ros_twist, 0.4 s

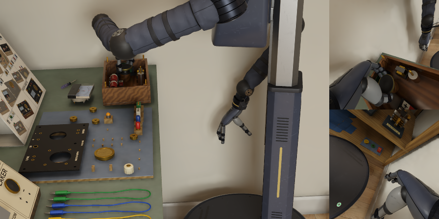R 70 -264 533, -33 -3 -94, 94 7 -33, 96, tips 15 -12 123, 21 106 124, 4 106 125, -13 107 122, -28 104 102. L 489 -119 893, 0 0 -100, 27 96 0, 50, tips 15 -13 124, 24 -78 125, 7 -78 125, -10 -43 56, -22 -41 51. Base. Camera -96 1771 1658, 20 -88 -44, -98 -21 -4

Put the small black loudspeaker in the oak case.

right_twist: {linear: {x: 0.000, y: 0.000, z: 0.000}, angular: {x: 0.00, y: 0.00, z: 0.00}}
right_gripper: {position: 0.096}
right_thumb: {thumb_x: 0.000, thumb_y: 0.000, thumb_z: 0.000}
right_index: {index_x: 0.000, index_y: 0.000, index_z: 0.000}
right_middle: {middle_x: 0.000, middle_y: 0.000, middle_z: 0.000}
right_ring: {ring_x: 0.000, ring_y: 0.000, ring_z: 0.000}
right_little: {little_x: 0.000, little_y: 0.000, little_z: 0.000}
left_twist: {linear: {x: 0.000, y: 0.000, z: -0.001}, angular: {x: 0.00, y: 0.00, z: 0.00}}
left_gripper: {position: 0.053}
left_thumb: {thumb_x: -0.002, thumb_y: 0.065, thumb_z: 0.010}
left_index: {index_x: 0.004, index_y: -0.035, index_z: 0.005}
left_middle: {middle_x: 0.000, middle_y: -0.035, middle_z: 0.008}
left_ring: {ring_x: 0.000, ring_y: 0.000, ring_z: 0.000}
left_little: {little_x: 0.000, little_y: 0.000, little_z: 0.000}
cmd_vel: {linear: {x: 0.000, y: 0.000}, angular: {z: 0.000}}
